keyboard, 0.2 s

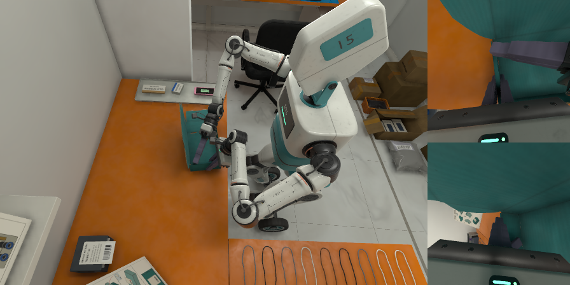R -30 960 513, -33 42 -85, 13 91 40, 0. L 31 1016 512, -43 90 -6, -14 -1 99, 9. Base. Camera 1793, 5 84 54, 100 -5 0

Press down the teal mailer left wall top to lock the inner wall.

R> z4 L> x2
